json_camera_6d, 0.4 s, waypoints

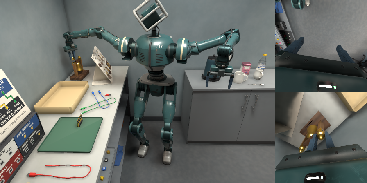R -607 -312 1706, 4 87 48, -64 40 -66, 26. L 475 -36 1075, 4 87 49, 95 12 -30, 110. Base. Camera 750, -4 -87 -49
{"right": {"position": [-0.607, -0.312, 1.706], "rotation": [0.770, 0.280, -0.573, -0.637, 0.395, -0.662], "gripper": 0.026}, "left": {"position": [0.475, -0.036, 1.075], "rotation": [0.319, -0.473, 0.822, 0.947, 0.119, -0.299], "gripper": 0.110}, "base": [0.000, 0.000, 0.000]}

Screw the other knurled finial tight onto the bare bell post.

{"right": {"position": [-0.609, -0.307, 1.712], "rotation": [0.771, 0.284, -0.570, -0.636, 0.398, -0.661], "gripper": 0.000}, "left": {"position": [0.475, -0.036, 1.075], "rotation": [0.319, -0.473, 0.822, 0.947, 0.119, -0.299], "gripper": 0.110}, "base": [0.000, 0.000, 0.000]}
